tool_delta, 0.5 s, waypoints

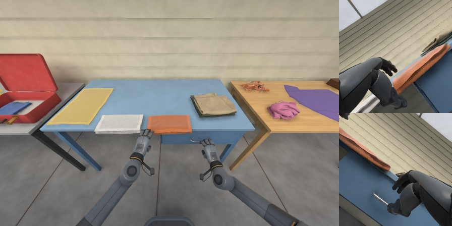R 215 657 384, -7 68 73, -7 -73 68, 40, tips 17 19 124, 26 75 125, 6 75 125, -15 75 121. L -115 576 386, 14 67 73, -11 74 -66, 75, tips 17 -1 123, 28 -93 124, 6 -92 125, -17 -92 121. Base. Head 0 43. Camera 1418, 0 68 73, 100 0 0

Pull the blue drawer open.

R490500561475496504491t500510499i500496500m500497499r500498500 L495486546512501500507t500503500i500497500m500497500r500497500 B500500500
